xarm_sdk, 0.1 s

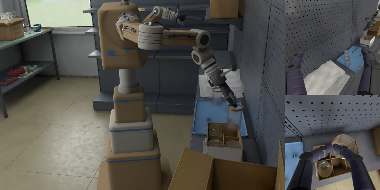R 428 -593 223, 47 -40 -79, -46 -87 17, 0, tips 0 -7 145, 0 6 146. L 420 204 425, 54 -83 -13, -84 -53 -11, 126, tips 0 75 146, 0 -74 147. Base. Camera 30 -1646 723, 3 92 -38, 100 -5 -5
right.set_servo_cartesian([427.8, -592.5, 223.0, 167.7, -36.5, -20.2])
right.set_gripper_position(0)
right.move_thumb(0.0, -6.7, 144.8)
right.move_index(0.0, 6.2, 145.8)
left.set_servo_cartesian([419.8, 203.6, 425.2, -141.6, -80.2, -95.8])
left.set_gripper_position(850)
left.move_thumb(0.0, 74.6, 146.0)
left.move_index(0.0, -74.1, 146.5)
base.move(0.0, 0.0, 0.0)

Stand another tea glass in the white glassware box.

right.set_servo_cartesian([421.1, -612.6, 223.4, 166.8, -36.7, -21.5])
right.move_thumb(0.0, 14.4, 132.6)
right.move_index(0.0, -23.7, 126.1)
left.set_servo_cartesian([419.7, 203.3, 425.3, -141.5, -80.2, -95.9])
base.move(0.2, -0.1, 0.0)
